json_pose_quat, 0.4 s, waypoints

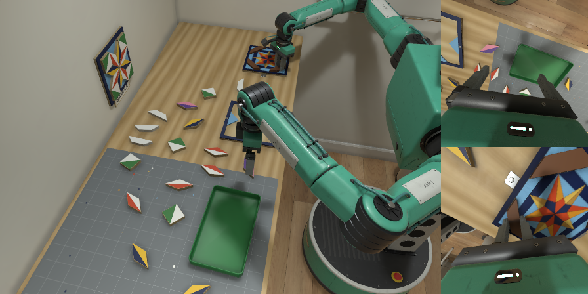R 510 -463 27, 0 0 -100, 63 -78 0, 24. L 609 227 212, 0 0 -100, 0 100 0, 110. Base. Camera 617 865 975, 8 -65 -76, -99 -12 -1
{"right": {"position": [0.510, -0.463, 0.027], "rotation": [0.002, -0.943, -0.333, -0.001], "gripper": 0.024}, "left": {"position": [0.609, 0.227, 0.212], "rotation": [0.001, 0.000, -1.000, 0.000], "gripper": 0.110}, "base": [0.000, 0.000, 0.000]}

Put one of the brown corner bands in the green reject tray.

{"right": {"position": [0.509, -0.445, 0.062], "rotation": [0.000, -0.954, -0.301, 0.000], "gripper": 0.000}}
